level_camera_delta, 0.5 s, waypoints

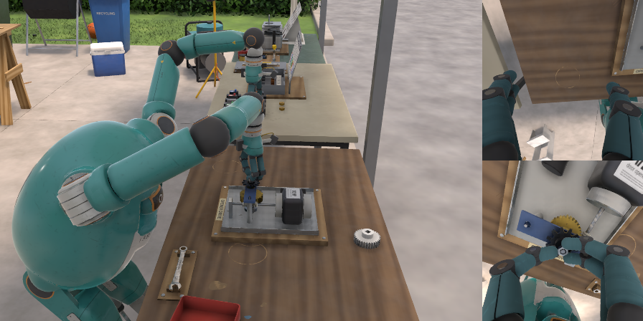R 30 700 1321, 0 100 0, 42 0 -91, 5, tips 0 -15 130, 12 7 131, -12 8 131. L 42 591 1666, 0 100 0, -21 0 -98, 126, tips 0 75 145, 12 -74 147, -12 -74 147. Base. Camera 829, 0 44 90, 100 0 0

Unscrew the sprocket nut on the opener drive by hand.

R498500499500402500495t500504498i500499498m500499498 L500500500 B500500500
